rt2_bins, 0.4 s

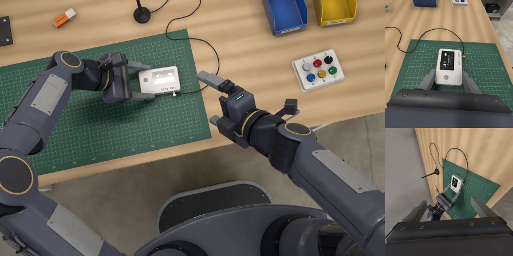R 420 -10 173, 64 46 -62, -65 -12 -75, 110. L 532 120 19, -5 -71 -70, -100 6 0, 64. Camera 252 66 931, 15 -4 -99, -21 -98 0

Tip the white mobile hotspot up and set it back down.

0 128 128 128 128 128 128 0 128 128 128 128 128 128 66
